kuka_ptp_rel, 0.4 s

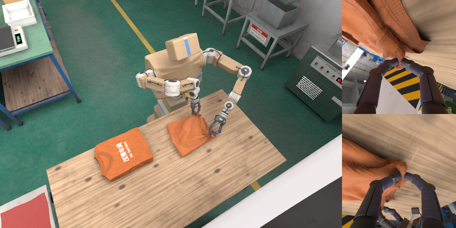R joints 120 -14 -107 107 -62 5 100, 311 23 851, 21 8 -97, -37 93 0, 3, tips 0 -1 145, 0 18 145. L joints 92 31 -112 94 -12 0 36, 519 33 853, 37 -74 -56, 55 66 -52, 0, tips 0 10 145, 0 -6 146. Torso joints 403. Base. Camera 1004 -573 2178, -49 26 -83, 46 89 1

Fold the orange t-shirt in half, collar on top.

R: PTP_REL {A1 -0.36, A2 -0.18, A3 0.19, A4 -0.22, A5 -0.36, A6 -0.19, A7 -0.04}
R: GRIP(0.6)
L: PTP_REL {A1 -0.14, A2 -0.11, A3 -0.02, A4 -0.20, A5 0.09, A6 0.04, A7 -0.08}
